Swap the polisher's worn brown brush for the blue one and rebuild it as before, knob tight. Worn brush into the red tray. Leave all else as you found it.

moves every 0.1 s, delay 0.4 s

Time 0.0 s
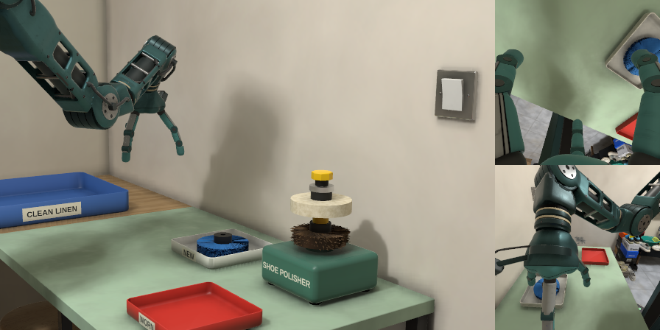C510 R438565661500600502562502422148t500416653i573542653m427542653e423532590

hold
B502500494
B507500479
R501500500 B514500460
R504501499 B519499446
B520499442
B517499449
B512500465
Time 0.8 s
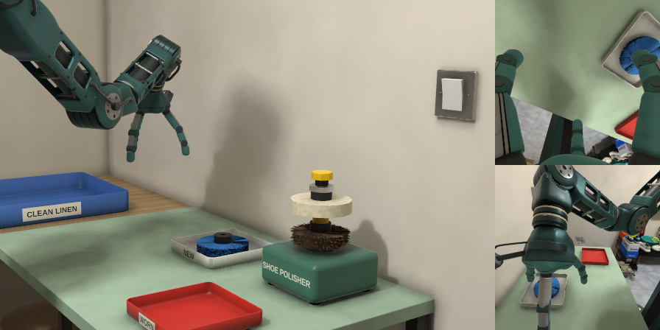C510 R446565658501600502558501418148t500416653i573542653m427542653e429532588

R496498500
R494498502
hold
R499500501
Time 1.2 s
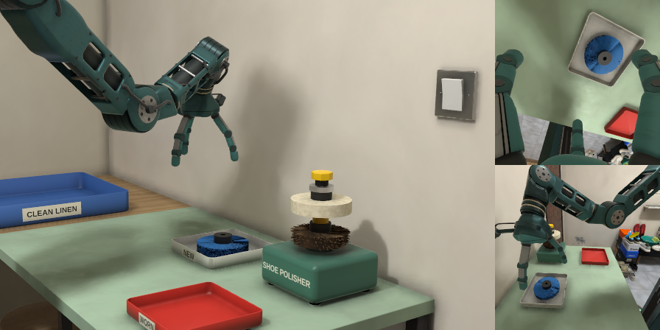C510 R474566648500600502545502411148t500416653i573542653m427542653e444532582

hold
hold
hold
hold
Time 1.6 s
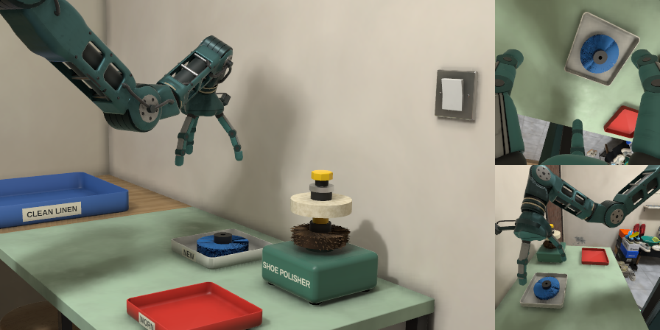C510 R473565649501600502545501411148t500416653i573542653m427542653e444532582

R499499500
R502498497502502499500t500506500i495497500m505497500
R506496492504505498500t500512500i490494500m510494500
R511494486507508497500t500511500i490494500m510494500
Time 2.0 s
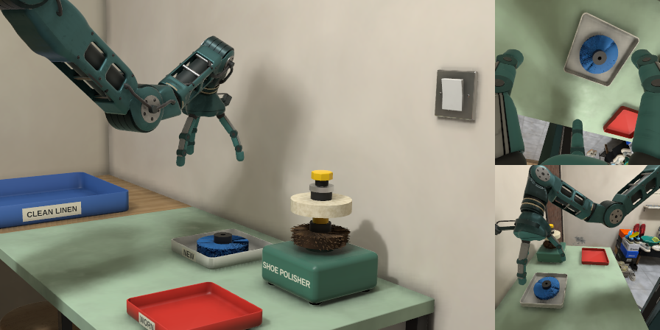C510 R473565648501600502545502411148t500416653i573542653m427542653e445532582

R513491482509511496500t500509500i491495500m509495500
R514491479510513495500t500506500i491495500m509495500
R515491478510513495500t500505500i491495500m509495500
R516491478511513495500t500505500i491495500m509495500
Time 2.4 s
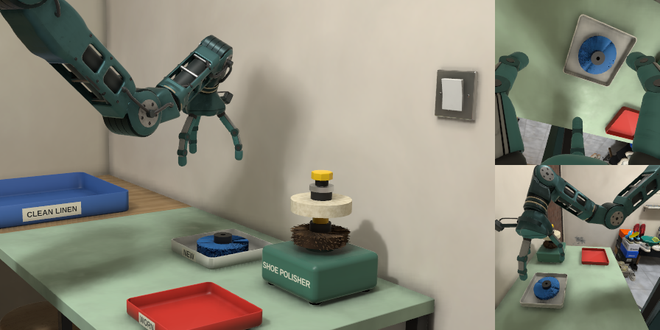C510 R476564646504600508539506408130t500427653i564537653m437537653e444536578

R517491479511513494500t500507500i491495500m509495500
R516492479510514494500t500508500i491495500m509495500
R516493479510514495500t500508500i490494500m510494500
R516494479511513495500t500508500i490494500m510494500
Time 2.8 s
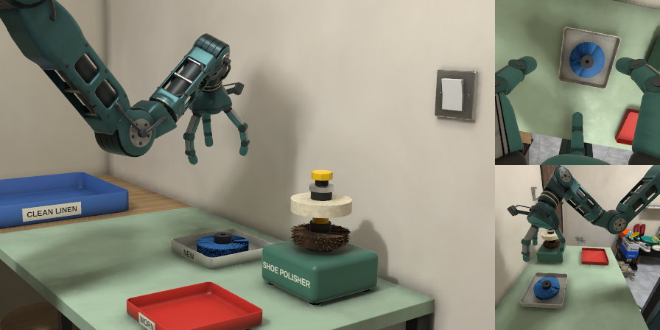C510 R482559637513597522523518404109t500434653i553531653m447531653e442544568

R517494479511513494500t500508500i490494500m510494500
R517494479511514494500t500508500i495497500m505497500
R516495479511514495500t500509500i495497500m505497500
R516496479511513495500t500512500
